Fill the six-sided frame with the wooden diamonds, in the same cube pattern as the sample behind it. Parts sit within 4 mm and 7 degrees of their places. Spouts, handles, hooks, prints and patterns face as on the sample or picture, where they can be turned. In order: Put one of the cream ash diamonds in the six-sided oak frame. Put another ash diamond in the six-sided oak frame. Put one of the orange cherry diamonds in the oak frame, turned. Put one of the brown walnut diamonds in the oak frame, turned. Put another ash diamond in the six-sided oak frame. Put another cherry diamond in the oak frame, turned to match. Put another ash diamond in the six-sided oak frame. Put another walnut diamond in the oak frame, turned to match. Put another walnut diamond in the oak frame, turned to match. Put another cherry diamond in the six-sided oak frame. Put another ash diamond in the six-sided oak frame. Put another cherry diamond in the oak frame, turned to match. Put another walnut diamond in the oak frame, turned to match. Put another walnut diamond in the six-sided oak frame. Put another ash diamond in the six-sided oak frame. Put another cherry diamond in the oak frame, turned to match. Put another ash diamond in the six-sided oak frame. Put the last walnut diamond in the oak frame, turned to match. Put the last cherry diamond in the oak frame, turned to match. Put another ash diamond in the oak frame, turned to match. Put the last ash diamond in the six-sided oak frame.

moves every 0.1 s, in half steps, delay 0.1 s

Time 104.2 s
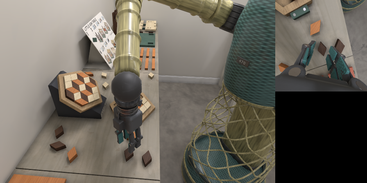C536 R492629356500600500572500430045e498517464

R500506492500502502500
hold
hold
hold
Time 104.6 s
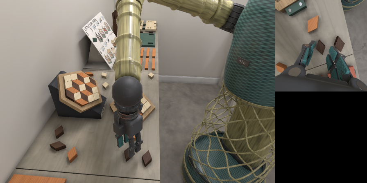C536 R492630354500600501571501429045e499519461

hold
hold
R499500502
hold
hold
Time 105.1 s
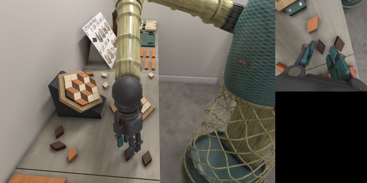C536 R492630354500600500571501429045e499519461

hold
R502510500
R500520502
R500528502
